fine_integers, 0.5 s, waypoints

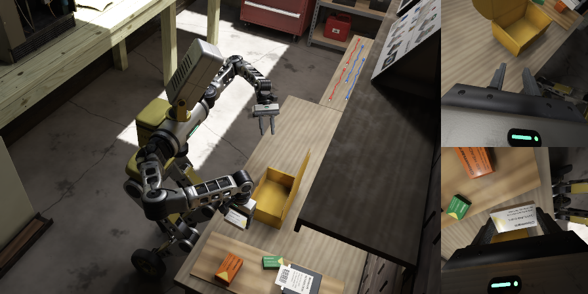R 432 -252 119, 0 -1 -100, -99 12 0, 83. L 368 207 157, 44 -63 -64, -82 -58 0, 35. Base. Camera 713 -1108 1347, -28 66 -70, 90 44 5
43247,-25247,11851,20777,-23482,79,8312,36772,20661,15725,22527,-11711,10553,3541,0,0,0

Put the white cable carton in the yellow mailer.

46425,-16606,11760,27802,-14583,-6,7749,36859,20586,15735,22519,-11715,10560,3541,-12,0,0
